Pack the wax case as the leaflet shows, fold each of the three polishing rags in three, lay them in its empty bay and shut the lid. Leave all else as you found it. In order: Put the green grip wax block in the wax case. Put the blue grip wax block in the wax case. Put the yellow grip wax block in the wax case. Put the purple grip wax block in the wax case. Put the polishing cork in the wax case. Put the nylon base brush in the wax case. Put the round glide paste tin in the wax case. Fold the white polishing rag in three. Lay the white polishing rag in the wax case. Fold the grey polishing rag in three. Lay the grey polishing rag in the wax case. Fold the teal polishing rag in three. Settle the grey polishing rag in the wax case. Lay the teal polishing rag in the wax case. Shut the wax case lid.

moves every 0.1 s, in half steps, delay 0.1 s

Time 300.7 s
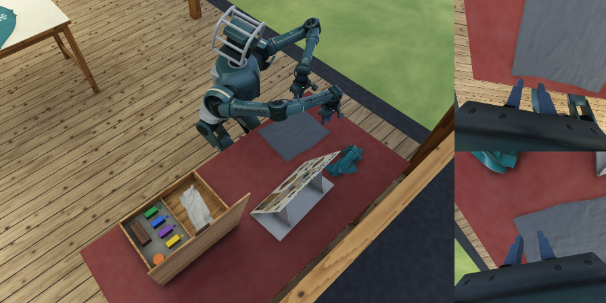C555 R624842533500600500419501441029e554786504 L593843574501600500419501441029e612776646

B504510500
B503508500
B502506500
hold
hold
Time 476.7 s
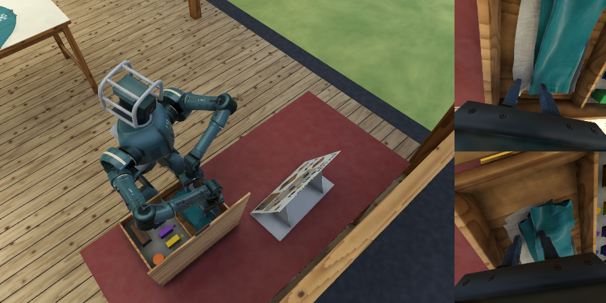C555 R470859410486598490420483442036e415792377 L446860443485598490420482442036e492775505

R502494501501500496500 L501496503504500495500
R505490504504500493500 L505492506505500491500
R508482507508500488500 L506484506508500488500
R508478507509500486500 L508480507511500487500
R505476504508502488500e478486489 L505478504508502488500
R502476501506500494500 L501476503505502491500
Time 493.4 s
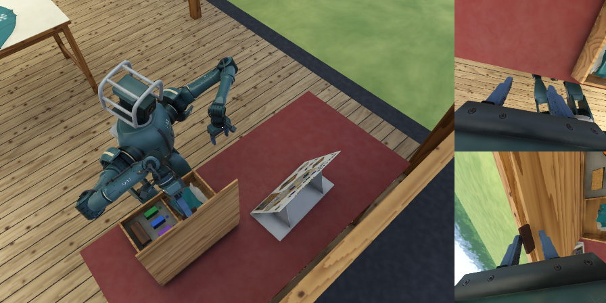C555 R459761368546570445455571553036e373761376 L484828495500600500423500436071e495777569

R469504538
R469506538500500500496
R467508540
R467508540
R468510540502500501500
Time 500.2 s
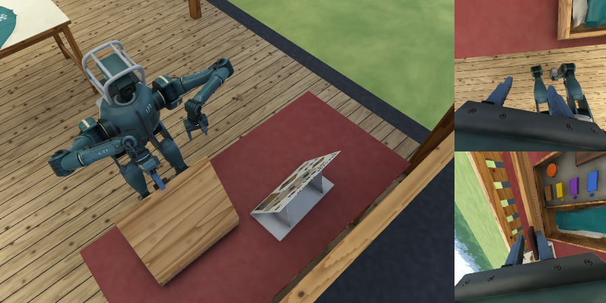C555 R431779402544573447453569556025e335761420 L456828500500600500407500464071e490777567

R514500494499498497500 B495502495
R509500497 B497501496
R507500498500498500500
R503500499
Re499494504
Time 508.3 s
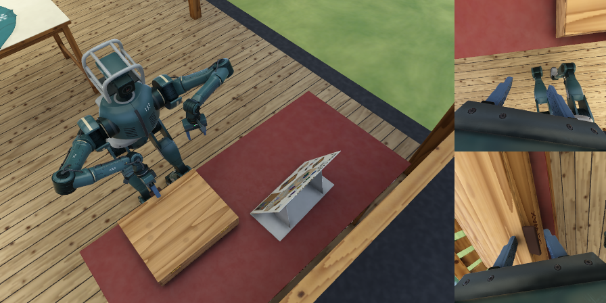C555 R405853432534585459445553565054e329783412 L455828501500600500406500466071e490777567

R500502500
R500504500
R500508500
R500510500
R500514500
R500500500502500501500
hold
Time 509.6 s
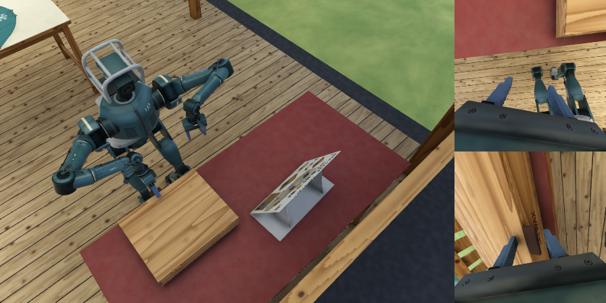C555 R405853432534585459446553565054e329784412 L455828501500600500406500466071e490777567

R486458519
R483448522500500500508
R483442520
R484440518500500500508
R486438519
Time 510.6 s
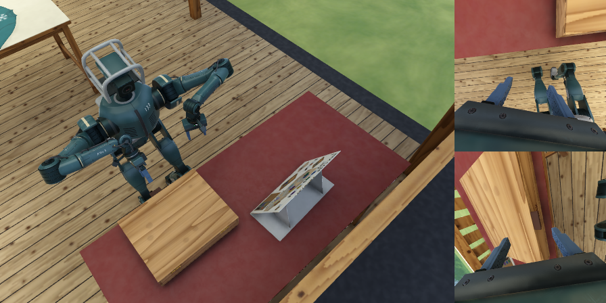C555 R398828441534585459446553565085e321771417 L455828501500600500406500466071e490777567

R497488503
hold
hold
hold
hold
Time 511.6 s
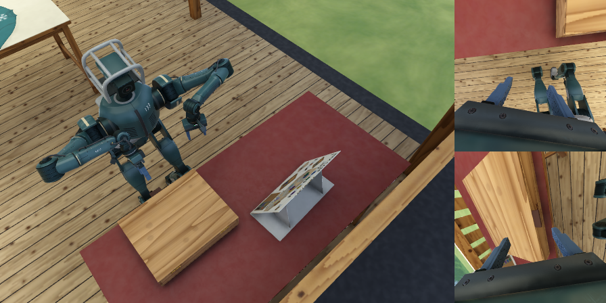C555 R398825442534585460446553565085e320770418 L455828501500600500406500466071e490777567

done
